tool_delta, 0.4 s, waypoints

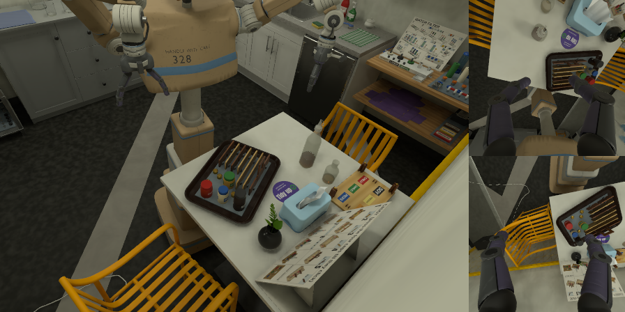R -249 541 763, 0 100 0, 88 0 47, 126, tips 0 -74 146, 0 74 147. L 341 596 982, -9 98 -15, -41 -18 -89, 64, tips 0 45 146, 0 -36 147. Base. Camera 1947, 5 72 69, 100 -6 0

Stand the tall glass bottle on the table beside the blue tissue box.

R500500500i500500500 L521490524491497465483t500489499i500514497
